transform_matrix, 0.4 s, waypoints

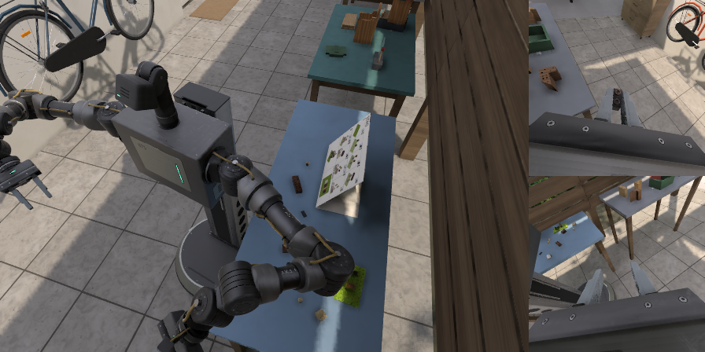R 425 -266 390, 17 81 -56, 98 -21 0, 49. L 575 364 389, 73 -36 -59, -44 -90 0, 15. Base. Camera 514 616 1170, -53 -31 -79, -50 86 0
right matrix: 0.120 0.978 0.174 0.425 0.549 -0.211 0.809 -0.266 0.827 -0.001 -0.562 0.390; gripper: 0.049
left matrix: 0.527 -0.440 0.727 0.575 -0.256 -0.898 -0.358 0.364 0.810 0.002 -0.586 0.389; gripper: 0.015
base: 0.000 0.000 0.000

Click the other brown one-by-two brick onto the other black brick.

right matrix: 0.119 0.977 0.174 0.423 0.549 -0.211 0.809 -0.265 0.827 -0.001 -0.562 0.390
left matrix: 0.525 -0.439 0.729 0.572 -0.256 -0.898 -0.357 0.364 0.812 0.001 -0.584 0.389; gripper: 0.008
base: 0.000 0.000 0.074
